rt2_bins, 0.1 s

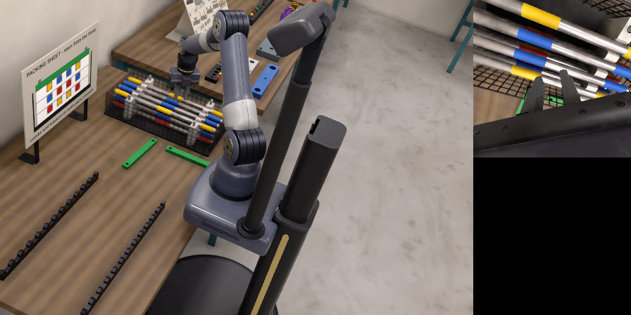R 423 -335 959, 1 0 -100, -79 -61 -1, 27. Base. Camera -186 1260 2137, 16 -75 -64, -91 -36 21

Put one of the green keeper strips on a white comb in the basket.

0 125 131 128 128 128 114 193 128 128 128
